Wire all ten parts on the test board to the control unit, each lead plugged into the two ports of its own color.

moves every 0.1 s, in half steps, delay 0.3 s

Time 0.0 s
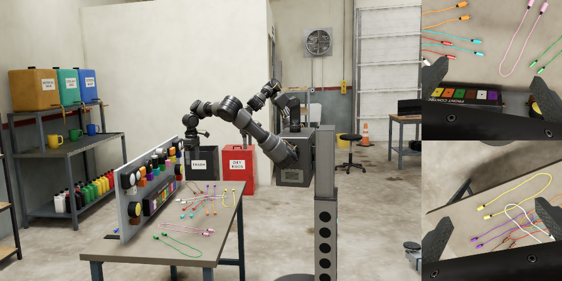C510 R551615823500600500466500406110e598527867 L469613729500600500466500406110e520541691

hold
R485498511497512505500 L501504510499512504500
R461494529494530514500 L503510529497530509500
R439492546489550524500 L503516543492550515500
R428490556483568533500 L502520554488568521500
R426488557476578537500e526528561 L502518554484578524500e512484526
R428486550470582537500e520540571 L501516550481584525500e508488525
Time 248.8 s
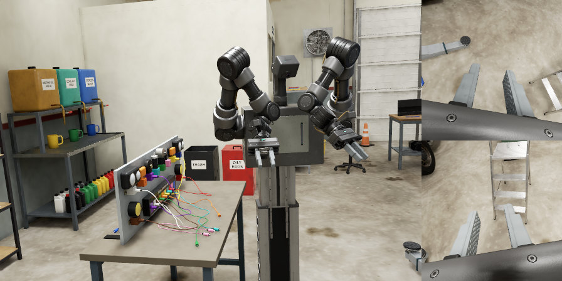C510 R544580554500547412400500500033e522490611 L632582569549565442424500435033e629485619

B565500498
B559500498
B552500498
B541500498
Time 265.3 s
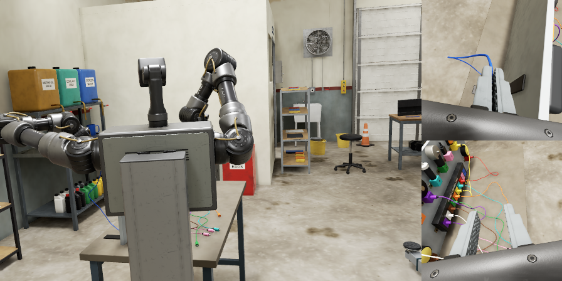C510 R486580675498547588600500503033e510490621 L360592680508569572599500489003e306538593

L500398439496478501500e536392455
L504400438498478501500e536406455
L508400439498480501500e536416455
L517402442497482499500e547410450
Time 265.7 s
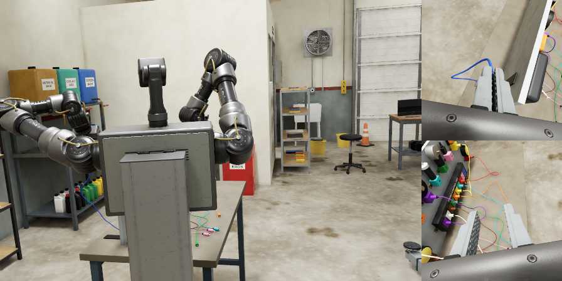C510 R486580675498548588600500503033e510490621 L359572669498569572600499503003e309523588

L531406444497482499500e560406452
L553416450498484501500e575406464
L573426460498486501500e584412480
L584446474498488501500
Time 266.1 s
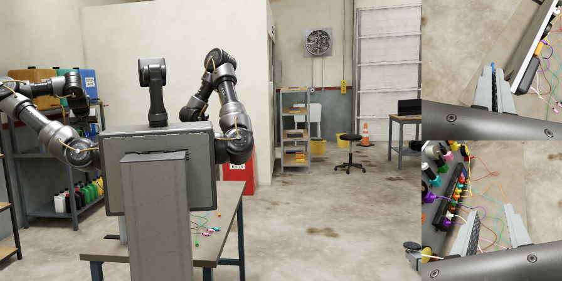C510 R486580675498547588600500503033e510490621 L361553657488570571599500516003e317505578

L581466485497492499500
L567482494500496500500
L547490498500498500500
L525496499
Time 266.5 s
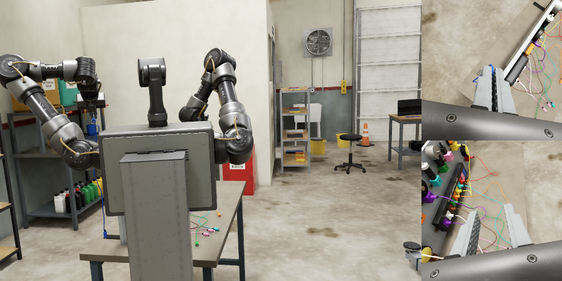C510 R486580675498547588600500503033e509490621 L373538649481570569596500526003e333488573

L508498498
hold
hold
hold
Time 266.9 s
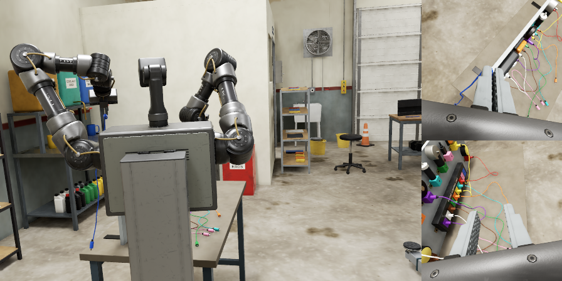C510 R486580675498548588600500503033e509490621 L384536648479571568596501529003e343481575

hold
hold
B500500501
B500500505
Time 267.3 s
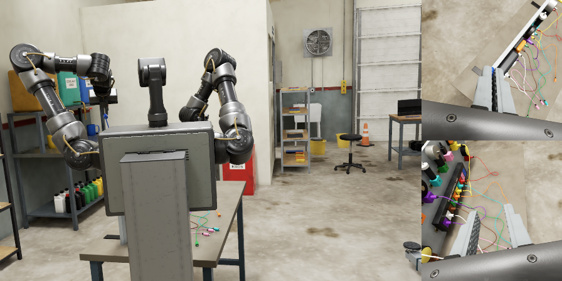C510 R486580675498547588600500503033e510490621 L383536647480571568596500529003e343481575

B500500512
B500500521
L497500499 B500500530
R496500499 B500500538
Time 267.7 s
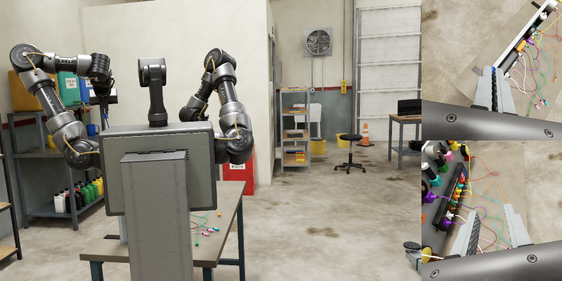C510 R486580675498548588600500503033e509490621 L383536647480571568596500529003e343481574

B500500545
B500500552
B500500558
L499498498 B500500564
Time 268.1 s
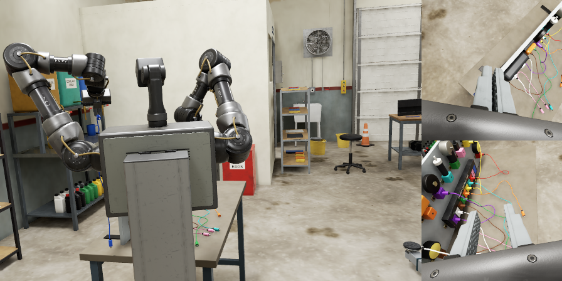C510 R477580677492548588600500510033e503490625 L377536642475571566594500535003e340481566

L499498498500498500500 B500500570
R497498499 B500500574
B500500579
L499500498 B500500583
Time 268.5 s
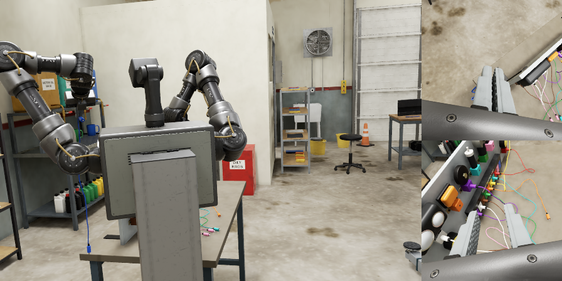C510 R456580679479548585597500524033e488490632 L362536629465571562587500549003e338481546

B500500585
B500500586
L501500497 B500500589
B500500589
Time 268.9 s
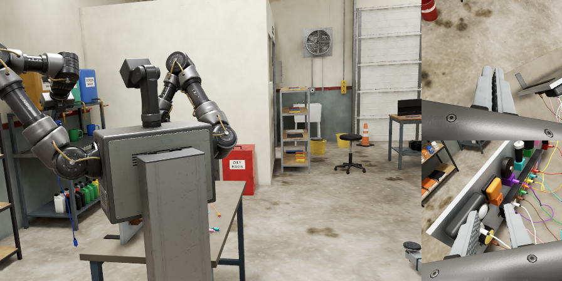C510 R425580675461548579589500545033e467490636 L344535607452571552574500567003e339481520

B501500588
B501500587
B500500585
B500500582
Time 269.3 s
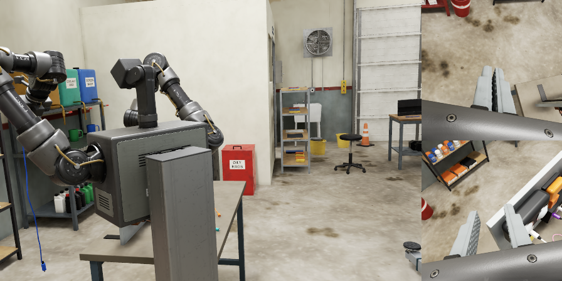C510 R389580662440548565574500568033e442490636 L330536573440571537553500585003e347481492

B500500578
B500500574
B500500570
B500500563
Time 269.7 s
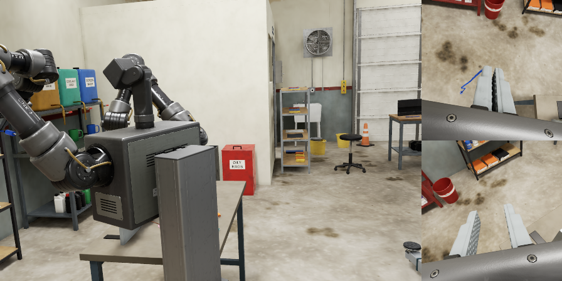C510 R361580642427548548555500584033e419490630 L325536542433571522531500595003e362481467

B500500558
L501498504 B500500552
R503500503 L501498504 B500500544
B500500536
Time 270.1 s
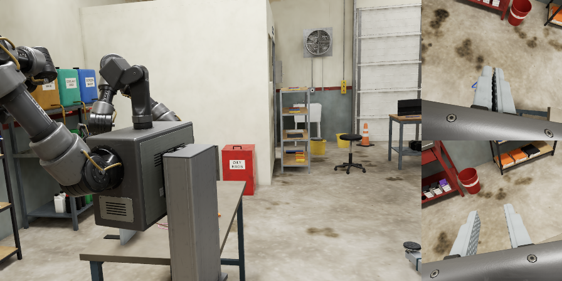C510 R343580621418548533537500593033e402490621 L328536515430571508511500599003e378481450

B500500528
B500500521
L499500503 B500500513
R501500504 L499500504500502500500
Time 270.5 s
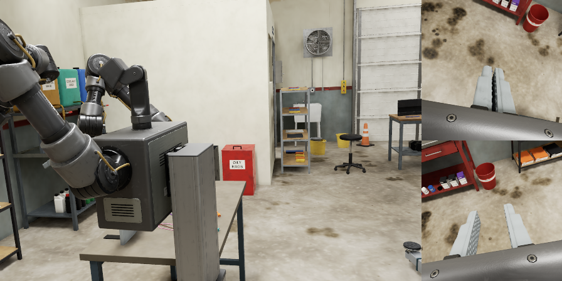C510 R333580605415548522524500597033e391490613 L332535499429571498498500600003e391481441

B497500504
B492500509
B487500517
B482499524
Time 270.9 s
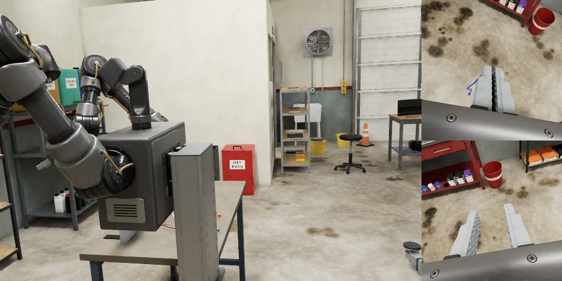C510 R330580600414548518520500598033e388490611 L334536494429571495494500600003e395481438

R506496494 L508498493 B477499530
L506498494 B472499536
R501498497 B467499542
B463498548
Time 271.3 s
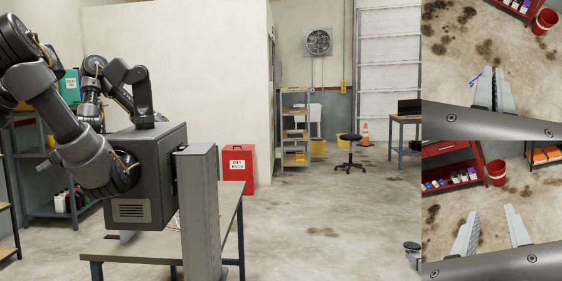C510 R332580595413548514516500599033e390490607 L340536489430571493490500599003e404481435

L504498501500498500500 B459498554
R504498499 B455497559
B451497564
B448497568
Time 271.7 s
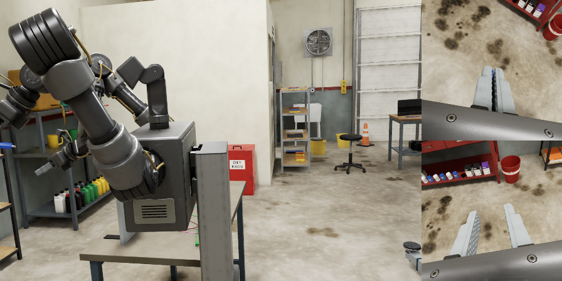C510 R339580577412548504504500600033e395490597 L360536473431571485478500598003e430481427

L504498501 B444496572
B442496576
B439495580
B437495582
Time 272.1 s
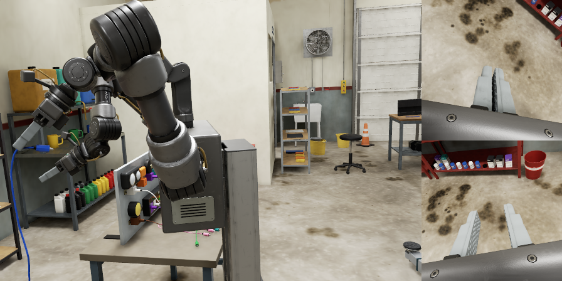C510 R354580553413548488486500599033e405490583 L393536454435571472460500592003e470481422

B435495585
B434495585
R501500504 B433494588
L499498504 B432494589
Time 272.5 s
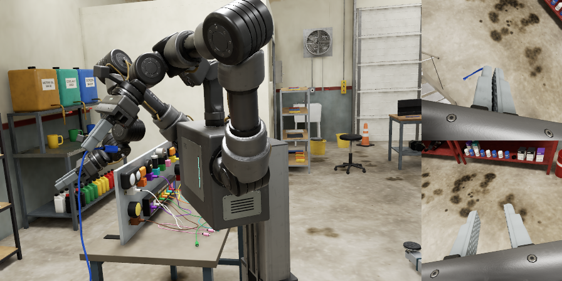C510 R378580527418548468464500593033e422490568 L439536439444571458440500580003e522481426

B433494588
B433494587
B432494589
B434494585
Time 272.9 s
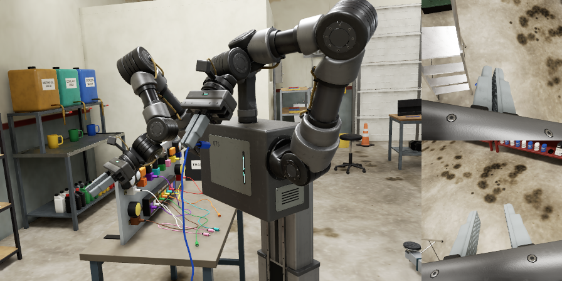C510 R408580508427548451444500583033e444490556 L487536436454571446424500565003e576481445

B435494584
B437494582
B438494580
B441495576
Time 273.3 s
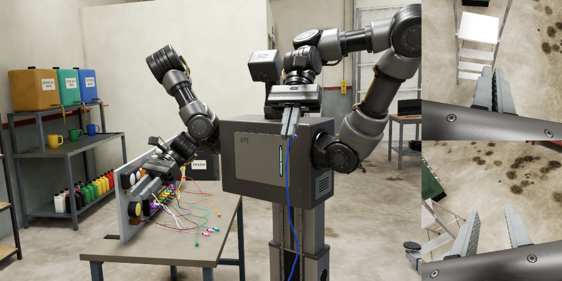C510 R445580495442548434425500566033e468490550 L540536445469571437410500544003e624481476

B443495571
B447496566
B450496562
L494500500 B454497557
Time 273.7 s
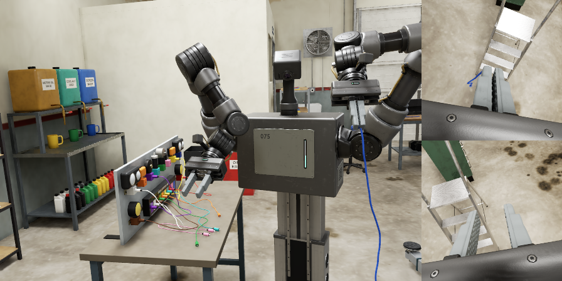C510 R487580491462548421410500543033e490490550 L591536469487571431402500518003e660481515

B458497551
B462498545
B466498539
R496500499 B471498533
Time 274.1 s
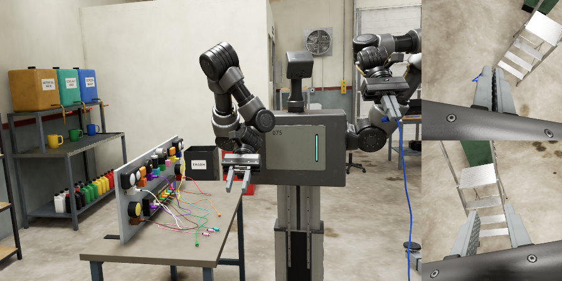C510 R514580495476547415404500527033e509490554 L620535492500571429400500500003e681481553

L497500497 B476499527
B481499519
R497502497 B486499513
R495502497 L494500494 B491499510
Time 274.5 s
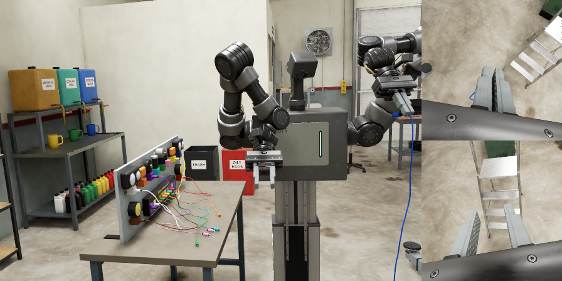C510 R536580503490547413401500512033e521490559 L642535516511571430401500485003e692481581

B496499505
hold
R499502496 B500499502
B499499503
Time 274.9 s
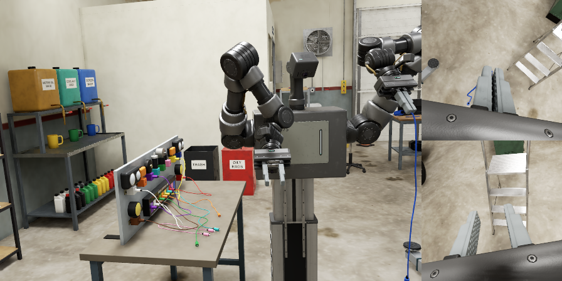C510 R543580507494547412400500507033e524490563 L648535525514571431402500480003e695481593

hold
B498499501
B498499501
B497499500
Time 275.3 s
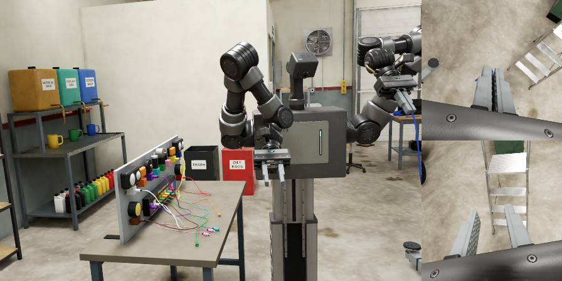C510 R542580507494548412400500507033e524490563 L647535524514571431402500480003e694481593

B497499499
B496499499
B496499499
B496499499
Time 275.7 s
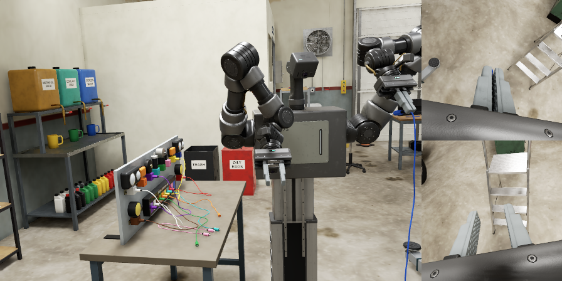C510 R543580508494547412400500506033e525490564 L648535526515571431402500479003e695481594

B496499499
B496499499
L500500500500502500500 B495499500
B495499500
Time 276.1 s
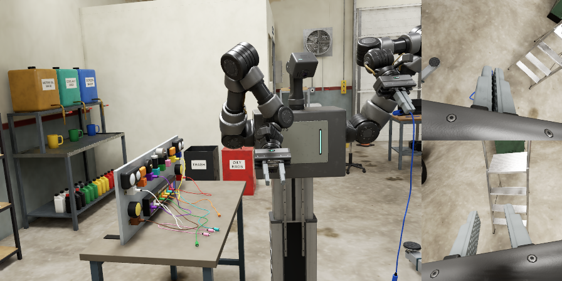C510 R543580509494548412400500506033e525490565 L648535527515571431402500479003e695481596

B494499499
B494499499
B494499499
L498500501 B495499499
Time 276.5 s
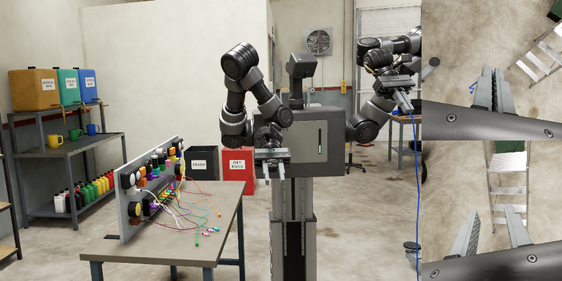C510 R543580511494548412400500506033e525490567 L648536529514571431402500480003e695481598

B495499499
B494499500
B494499500
B494499500
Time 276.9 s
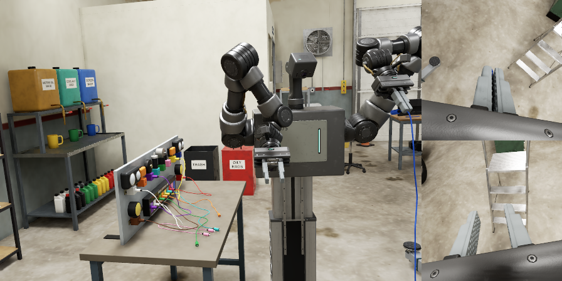C510 R543580514494547412400500506033e525490569 L648535532514571431402500480003e696481600

B494499500
B494499500
B495499499
B495499499
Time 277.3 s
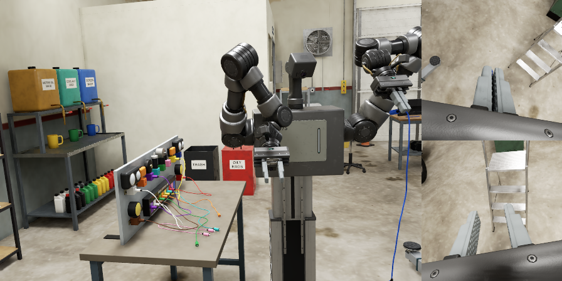C510 R543580516494548412400500506033e525490572 L648536534514571431402500480003e696481602

B495499500
B495499501
B495499500
B495499500
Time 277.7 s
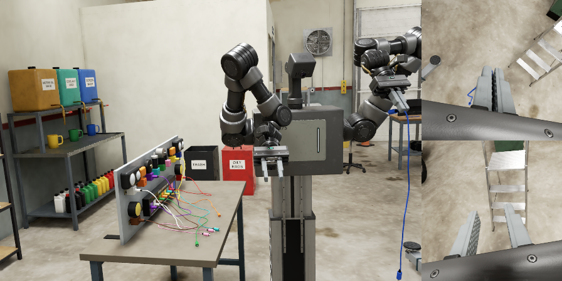C510 R543580518494547412400500507033e525490574 L648536536514571431402500481003e696481604

B496499500
B497499500
B497499501
B497499501
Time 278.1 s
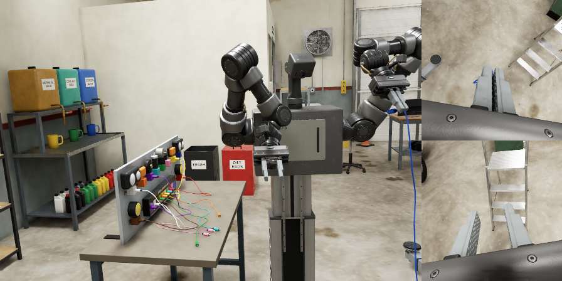C510 R544580520494547412400500506033e525490576 L649536538514571431402500480003e696481607

B497499501
B497499500
hold
B498499500
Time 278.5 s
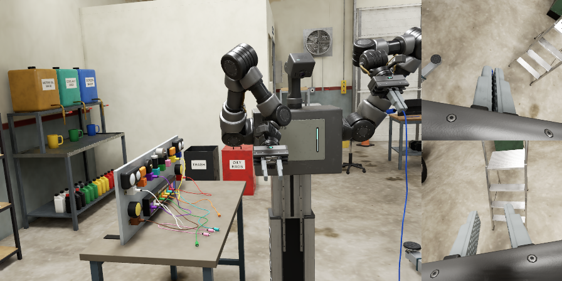C510 R544580521494548412400500506033e525490577 L649536539514571431402500480003e696481608

hold
hold
hold
hold
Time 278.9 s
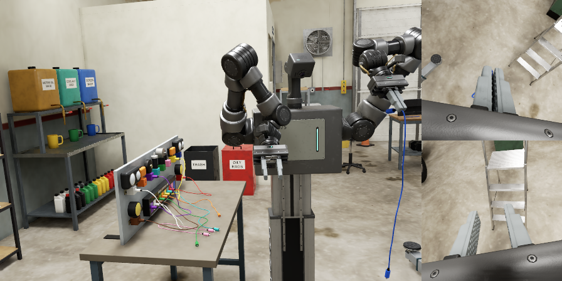C510 R544580523494547412400500507033e525490578 L649535541514571431402500481003e696481609

hold
B499499501
B498499500
B497499500
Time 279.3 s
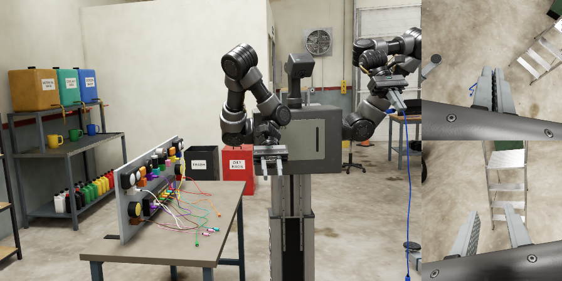C510 R544580523494548412400500507033e525490578 L649536541514571431402500481003e696481609

hold
B497499499
B497499499
B496499499
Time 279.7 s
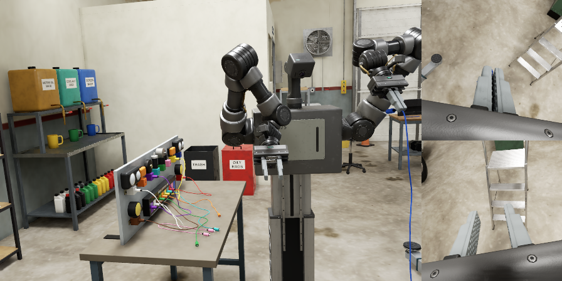C510 R544580523494548412400500506033e526490579 L649536541514571431402500480003e696481610

B497499499
B496499499
B496499499
B495499500
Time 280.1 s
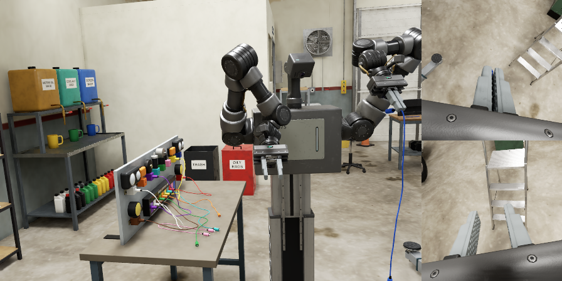C510 R544580524494548412400500506033e526490580 L649536542514571431402500480003e696481611

B495499499
B495499499
B495499499
B494499500
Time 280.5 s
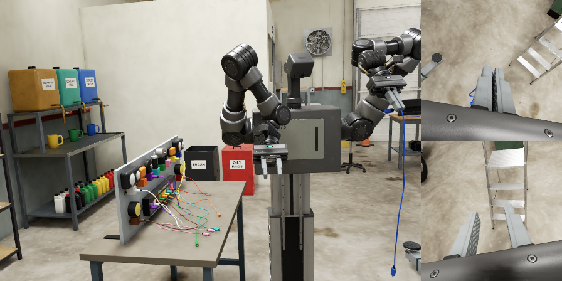C510 R544580526494548412400500506033e526490582 L649536544514571431402500480003e696481613

B494499500
B494499499
B495499499
B494499499
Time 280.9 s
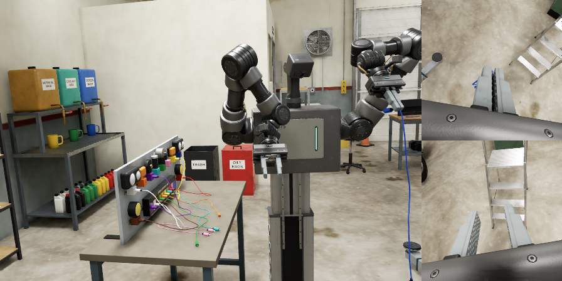C510 R544580528494548412400500506033e526490584 L649536546514571431402500480003e696481615

B494499500
B494499500
B495499500
B494499500
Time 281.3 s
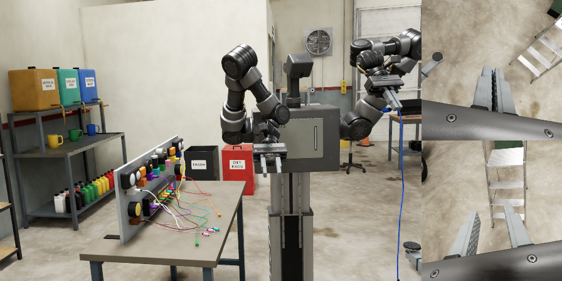C510 R544580530494547412400500506033e526490586 L649535548514571431402500481003e696481617

B494499500
B494499500
B495499499
B495499500
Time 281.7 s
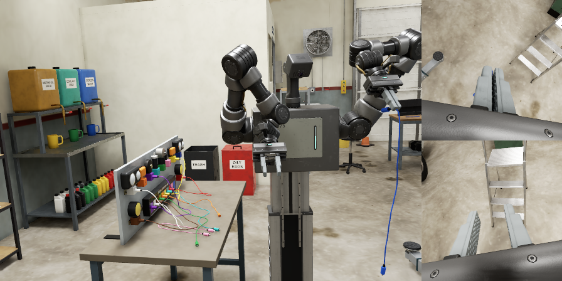C510 R545580533494547412400500506033e526490589 L649536551514571431402500480003e697481619

B495499500
B495499500
B496499500
B496499500
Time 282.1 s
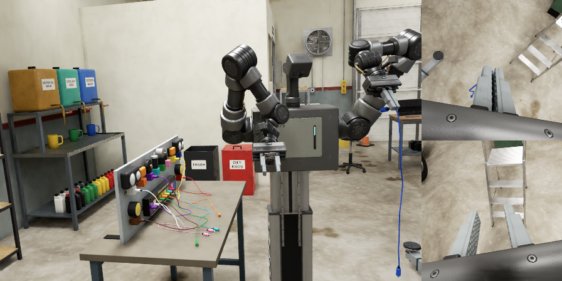C510 R544580535494547412400500506033e526490591 L649536553514571431402500481003e697481621

B496499501
B496499500
B497499500
B497499500
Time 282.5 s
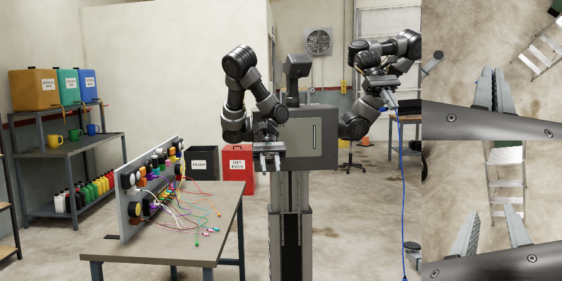C510 R545580537494547412400500507033e526490593 L650536555514571431402500481003e697481623

B497499501
hold
B498499500
hold
